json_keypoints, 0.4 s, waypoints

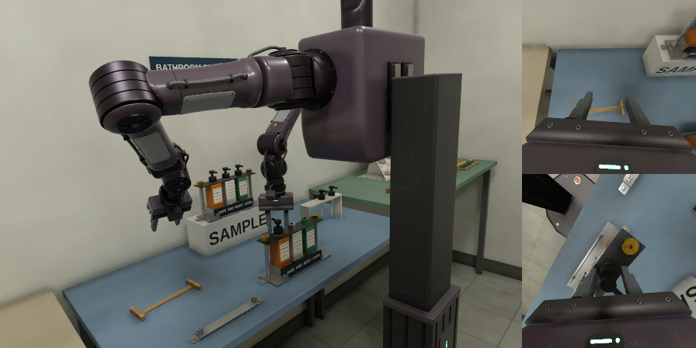R 360 -5 157, -1 0 -100, 76 65 -1, 44. L 506 314 243, 63 -9 -77, -14 -99 0, 60. Base. Camera -396 737 589, 72 -65 -22, -68 -73 -7
{"right": {"points": [360.8, -4.4, 276.7, 335.2, -25.6, 157.0, 384.0, 15.8, 156.4]}, "left": {"points": [430.0, 324.8, 335.3, 500.2, 274.9, 242.8, 511.4, 353.8, 243.0]}, "base": [0.0, 0.0, 0.000]}

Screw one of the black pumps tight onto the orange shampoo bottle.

{"right": {"points": [360.5, -4.4, 278.5, 342.2, -19.5, 158.6, 377.4, 10.1, 158.3]}, "left": {"points": [429.4, 324.9, 337.0, 500.0, 275.1, 244.8, 511.2, 354.0, 245.1]}, "base": [0.3, 0.3, 0.000]}
